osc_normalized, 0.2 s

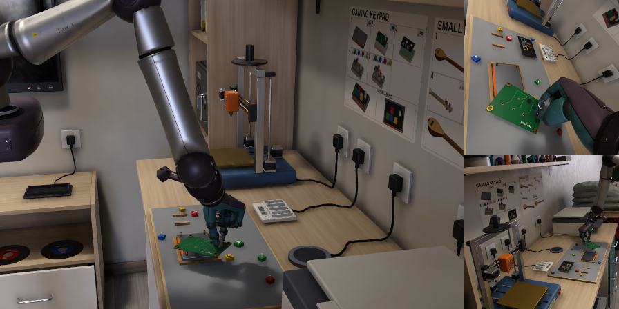R 533 -90 866, 0 0 -100, 66 75 0, 3, tips 15 34 124, 16 60 125, 7 45 62, -10 43 56, -22 41 51. Base. Camera 312 -1215 1441, 21 93 -31, 98 -22 0

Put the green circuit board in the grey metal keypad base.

[-0.037, 0.101, 0.000, 0.001, -0.003, -0.359, 1.00, 0.000, 0.000, 0.000, 0.000, 0.000, 0.000, 0.000, 0.000, 0.000, 0.000, 0.000, 0.000, 0.000, 0.000, 0.000, 0.000, 0.000, 0.000]
